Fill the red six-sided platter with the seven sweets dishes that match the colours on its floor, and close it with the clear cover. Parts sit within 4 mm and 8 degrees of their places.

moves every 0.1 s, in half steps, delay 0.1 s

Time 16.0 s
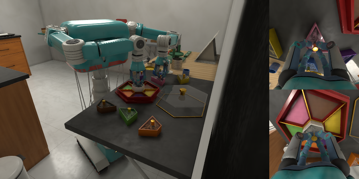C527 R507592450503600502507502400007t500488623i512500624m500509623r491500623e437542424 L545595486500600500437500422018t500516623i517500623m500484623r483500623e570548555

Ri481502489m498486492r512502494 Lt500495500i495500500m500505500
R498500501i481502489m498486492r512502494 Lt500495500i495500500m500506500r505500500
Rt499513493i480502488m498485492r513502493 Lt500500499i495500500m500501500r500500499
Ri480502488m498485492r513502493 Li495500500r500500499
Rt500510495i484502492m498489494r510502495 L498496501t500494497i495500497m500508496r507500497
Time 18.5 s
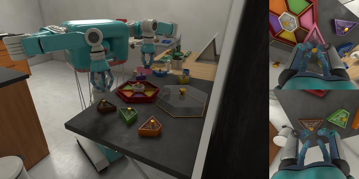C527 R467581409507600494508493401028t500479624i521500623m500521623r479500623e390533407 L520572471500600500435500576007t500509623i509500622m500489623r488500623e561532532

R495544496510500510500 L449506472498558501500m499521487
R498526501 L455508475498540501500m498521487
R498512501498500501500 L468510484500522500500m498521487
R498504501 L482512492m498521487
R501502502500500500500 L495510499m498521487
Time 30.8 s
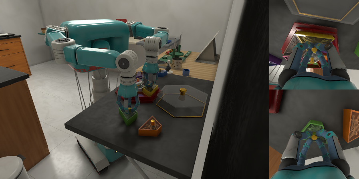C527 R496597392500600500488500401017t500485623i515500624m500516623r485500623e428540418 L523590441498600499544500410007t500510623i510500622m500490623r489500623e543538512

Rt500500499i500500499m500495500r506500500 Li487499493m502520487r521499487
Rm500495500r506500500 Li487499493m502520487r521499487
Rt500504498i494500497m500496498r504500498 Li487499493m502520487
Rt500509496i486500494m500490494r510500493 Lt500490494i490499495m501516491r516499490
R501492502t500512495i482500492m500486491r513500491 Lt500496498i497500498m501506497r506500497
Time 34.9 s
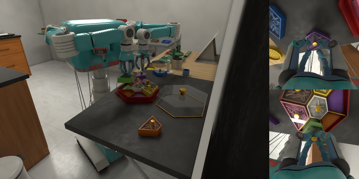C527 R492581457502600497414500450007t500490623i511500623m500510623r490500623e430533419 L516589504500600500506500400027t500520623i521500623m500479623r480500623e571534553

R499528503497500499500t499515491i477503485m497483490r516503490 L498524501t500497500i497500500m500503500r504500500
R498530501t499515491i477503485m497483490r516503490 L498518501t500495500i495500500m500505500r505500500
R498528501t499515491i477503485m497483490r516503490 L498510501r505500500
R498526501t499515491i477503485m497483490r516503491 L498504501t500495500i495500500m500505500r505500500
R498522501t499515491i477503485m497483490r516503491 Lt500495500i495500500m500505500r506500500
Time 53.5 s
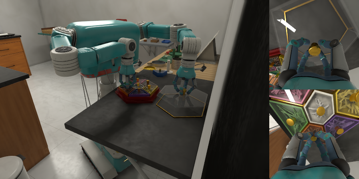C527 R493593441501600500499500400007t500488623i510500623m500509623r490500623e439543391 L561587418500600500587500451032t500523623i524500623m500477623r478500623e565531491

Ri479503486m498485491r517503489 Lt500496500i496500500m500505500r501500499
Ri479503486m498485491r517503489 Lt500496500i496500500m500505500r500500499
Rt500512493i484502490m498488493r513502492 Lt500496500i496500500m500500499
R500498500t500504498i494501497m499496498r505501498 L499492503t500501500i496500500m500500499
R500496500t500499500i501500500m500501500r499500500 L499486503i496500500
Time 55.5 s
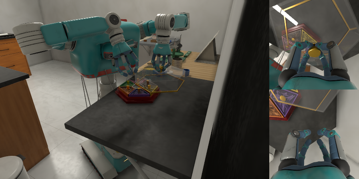C527 R498561406541584465492465407028t500479623i521500623m500520623r479500623e418522386 L531565435500600500587500452015t500513621i512500620m500484621r483500621e569517498

R511500399474500471500 L398498559i478499486m500528481r526499483
R508498414478500478500 L415502549i478499486r526499483
R507498432484500484500 L434506538i478499486r526499483
R506498455491500489500 L459510526i478499486r526499483
R503498473 L478512515i478498486r526498483
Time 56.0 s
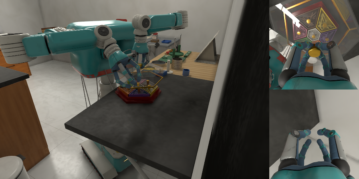C527 R502561382557566450483450415028t500479624i521500623m500520623r479500623e403530385 L508567448500600500587500451015t500513621i512500620m500484621r483500621e565515495

R500496488497500499500 L492508507i478498486r526498483
L497502502i479498486r526498483
L500500500i479498486r526498483
Li479498487r527498483
Li479498487r527498483
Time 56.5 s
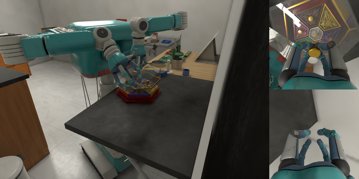C527 R502561379557564449482449416028t500479624i521500623m500520623r479500623e402530385 L507570449500600500587500451015t500513621i512500620m500484621r483500621e565516494

L498496501i479498487r527498483
Li479498487r527498483
Li479498487r527498483
L499496503i479497487r527498483
L503504501500498504500t500485491i479497487r527497483
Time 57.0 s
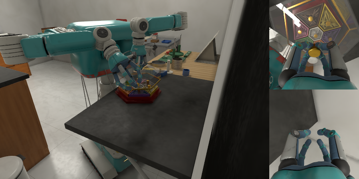C527 R502561379557564449482449416028t500479624i521500623m500520623r479500623e402530385 L507570449500600500587500451015t500513621i512500620m500484621r483500621e565516494

L506514499500496507500i479497487m499528480r527497483
L506524499500498507500i479497487m499528480r527497483
L503532501499500505500i479497487m499528480r527497483
L500530500i479497487m499528480r527497482
L500522500i479497487m499528480r527497482
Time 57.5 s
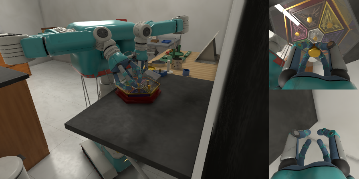C527 R502561379557564449482449416028t500479624i521500623m500520623r479500623e402530385 L508577449495600499588504453015t500513621i512500620m500484621r483500621e567521495

L498516501i479497487m499528480r527497482
L499514503i479497488m499528480r527497483
L499514503i480497487r527497482
L497514502i480497487m499529479r527497482
L497512502i480497487m499529479r527497482
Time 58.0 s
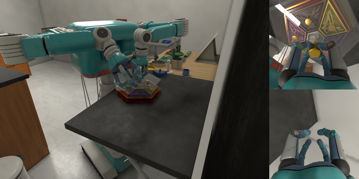C527 R502561379557564449482449416028t500479624i521500623m500520623r479500623e402530385 L508583448495600499588504453015t500513621i512500620m500484621r483500621e568524495

L498508501i480496487m499529479r527497482
Li480496488m499529479r527497482
Li480496488m499529479r527497482
Li480496488m499529479r527497482
Li480496488m499529479r527497482
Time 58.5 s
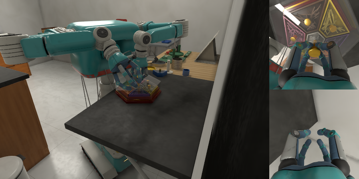C527 R502561379557564449482449416028t500479624i521500623m500520623r479500623e402530385 L508585448495600499588504453015t500513621i512500620m500484621r483500621e568526494

L499498503t500489494i485498492m499523486r521498488
Lt500496498i494499498m500509496r508499497
L499496503t500501500i501500500m500499500r499500500
Lt500502500i502500500m500498500r498500500
L498496501t500503500i503500500m500497500r498500500
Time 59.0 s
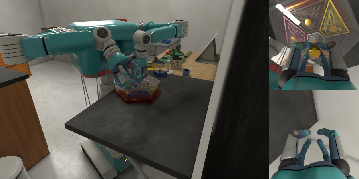C527 R502561379557564449482449416028t500479624i521500623m500520623r479500623e402530385 L508585448495600499588504453019t500515621i513500621m500483622r481500622e568526494

L498494501t500504500i504500500m500497500r497500500
Lt500514501i517500501m500487500r486500500
L499494503t500522502i524500502m500475500r474500500
L499492503t500520502i522500502m500478501r479500501
L498484501t500513501i515500501m500487501r489500501
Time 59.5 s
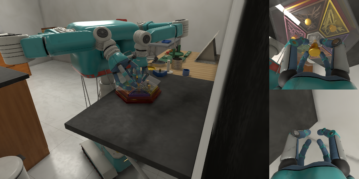C527 R502561379557564449482449416028t500479624i521500623m500520623r479500623e402530385 L508584449495600499588504453053t500533623i531500623m500466623r464500622e568525495

L500472500m500496500
L500450500
L503428501499498498500r501500500
L513410502492498493500
L525400504482500489500
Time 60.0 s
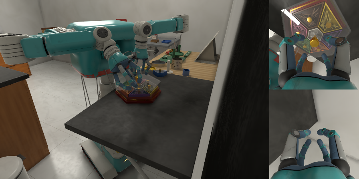C527 R502561379557564449482449416028t500479624i521500623m500520623r479500623e402530385 L509571448496600498588503453069t500541623i541500623m500459623r458500623e567520495

L549410509470500485500
L573432511463500480500
L589462511458498476500
L597484511455498475500e552488590
L599498512454498476500e550502594
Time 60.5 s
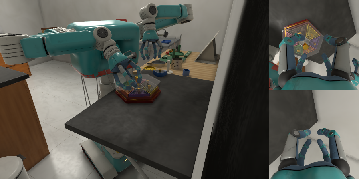C527 R502561379557564449482449416028t500479624i521500623m500520623r479500623e402530385 L527553450513593467587473458069t500541623i541500623m500459623r458500623e576507511

L599500512455500475500
L595500512459500477500
L587500510466498481500
L574500508473498485500
L559500505482500489500
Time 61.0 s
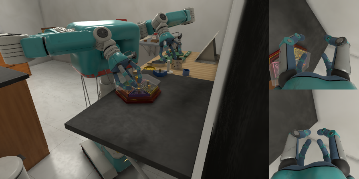C527 R502561379557564449482449416028t500479624i521500623m500520623r479500623e402530385 L554553452531570436578443475069t500541623i541500623m500459623r458500623e588511536

L540498505490500494500
L523498503494500497500
L510496501
hold
hold
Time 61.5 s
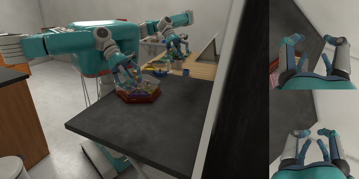C527 R502561379557564449482449416028t500479624i521500623m500520623r479500623e402530385 L562553452533564431576438479069t500541623i541500623m500459623r458500623e590514546

hold
hold
hold
hold
hold
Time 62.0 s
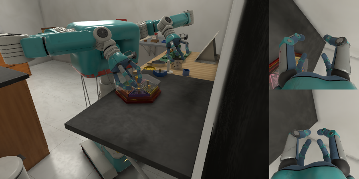C527 R502561379557564449482449416028t500479624i521500623m500520623r479500623e402530385 L562553452533564431576438479069t500541623i541500623m500459623r458500623e590514546

hold
hold
hold
hold
hold
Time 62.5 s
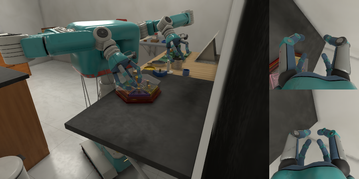C527 R502561379557564449482449416028t500479624i521500623m500520623r479500623e402530385 L562553452533564431576438479069t500541623i541500623m500459623r458500623e590514546

hold
hold
hold
hold
hold
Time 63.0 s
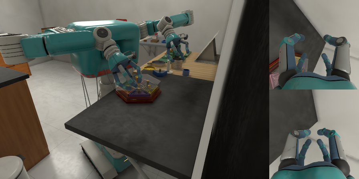C527 R502561379557564449482449416028t500479624i521500623m500520623r479500623e402530385 L562553452533564431576438479069t500541623i541500623m500459623r458500623e590514546

done
